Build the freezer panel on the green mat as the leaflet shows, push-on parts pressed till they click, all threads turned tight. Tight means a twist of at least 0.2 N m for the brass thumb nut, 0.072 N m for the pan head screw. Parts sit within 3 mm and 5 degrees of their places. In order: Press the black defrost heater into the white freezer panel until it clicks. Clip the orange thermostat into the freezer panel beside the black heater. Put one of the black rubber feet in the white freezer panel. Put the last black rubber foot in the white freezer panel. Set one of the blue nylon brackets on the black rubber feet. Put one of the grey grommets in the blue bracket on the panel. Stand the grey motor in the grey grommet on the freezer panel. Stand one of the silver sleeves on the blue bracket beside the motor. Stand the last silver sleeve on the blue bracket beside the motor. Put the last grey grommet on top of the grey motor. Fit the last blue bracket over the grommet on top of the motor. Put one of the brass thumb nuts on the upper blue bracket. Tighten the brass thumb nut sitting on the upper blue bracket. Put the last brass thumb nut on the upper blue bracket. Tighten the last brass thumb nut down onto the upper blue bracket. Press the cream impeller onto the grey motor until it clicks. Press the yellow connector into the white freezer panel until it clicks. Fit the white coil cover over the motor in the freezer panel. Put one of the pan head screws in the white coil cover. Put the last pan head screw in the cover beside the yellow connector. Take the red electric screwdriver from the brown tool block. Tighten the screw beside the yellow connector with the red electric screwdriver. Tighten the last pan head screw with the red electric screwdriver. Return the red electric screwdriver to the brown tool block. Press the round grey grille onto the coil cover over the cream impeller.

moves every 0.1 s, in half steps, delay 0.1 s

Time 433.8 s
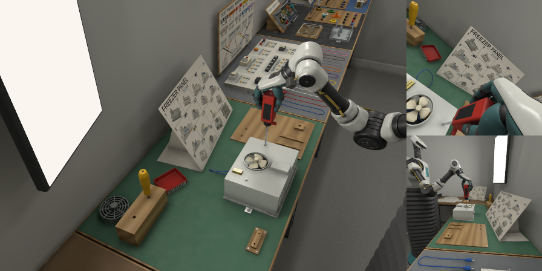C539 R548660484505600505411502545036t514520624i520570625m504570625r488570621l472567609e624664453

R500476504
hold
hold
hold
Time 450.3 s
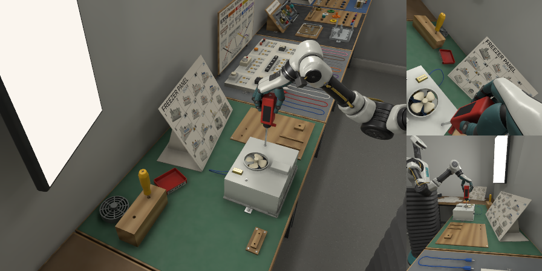C539 R549662485503600506403502524034t521522624i517572625m503570625r487567622l472567609e633661461

R538456546500542500500
R537472544502540499500
R523486524502524499500t497547478i503468488r501494499
R507492505
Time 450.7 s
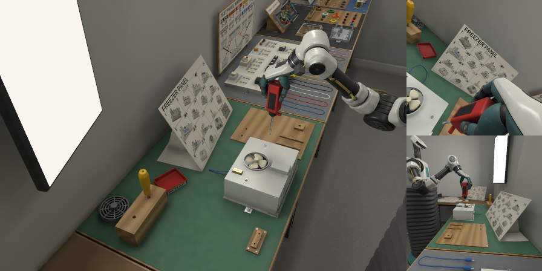C539 R555657493504600505411502545035t520521624i518572625m503570626r486567623l472567609e636657466

Rt496547478r501493498
hold
Ri500470489m501484493r501491497
B501499505
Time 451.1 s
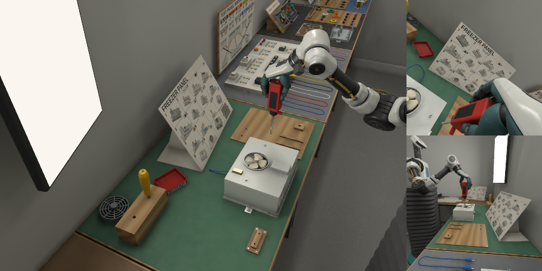C539 R555657493504600505411502546035t515520624i521570625m504570626r487569623l472567609e636657466

B504497515
Ri498473489r500491497 B508496526
B511494537
B513492547
